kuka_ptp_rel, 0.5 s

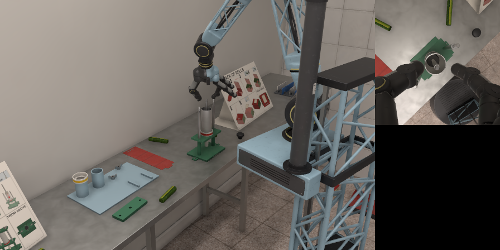R joints -23 11 -15 129 -29 30 155, 593 1 1074, 26 -26 -93, -55 -83 8, 43, tips 0 -34 176, 30 124 158, 0 33 178, -30 124 158. Torso joints 535. Base. Camera -696 1162 1729, 70 -57 -42, -64 -77 -1

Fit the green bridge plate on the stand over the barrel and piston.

PTP_REL {A1 -3.50, A2 -5.13, A3 5.51, A4 2.59, A5 6.62, A6 -0.80, A7 -4.99}
GRIP(85.6)
SET_thumb({thumb_x 0.0, thumb_y -18.1, thumb_z 0.1})
SET_middle({middle_x 0.0, middle_y 17.9, middle_z 0.1})
